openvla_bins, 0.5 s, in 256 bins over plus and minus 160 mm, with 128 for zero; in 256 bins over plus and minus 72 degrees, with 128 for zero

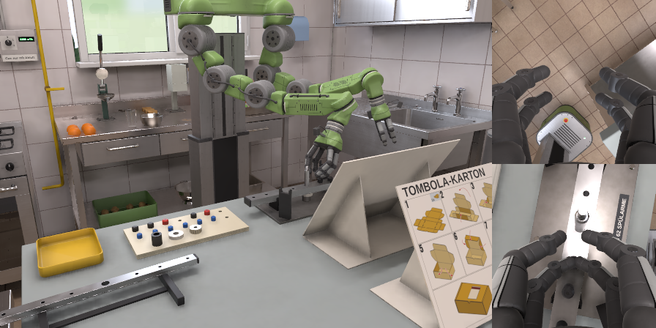R 241 30 1369, -37 93 -4, -64 -22 74, 17, tips 18 -16 147, 18 17 147, -18 7 145, -18 -6 145. L 577 -102 1641, 35 91 23, -18 30 -94, 57, tips 18 37 146, 18 -36 147, -18 -36 147, -18 37 147. Base. Camera 554, -1 -95 -31

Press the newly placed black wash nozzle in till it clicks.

127 136 130 128 128 128 33 128 128 128 128 128 128 128 125 126 128 131 127 128 128 128 128 128 128 117 128 128 128 128 128 128 128 128 128 128 128 128 128 128 128
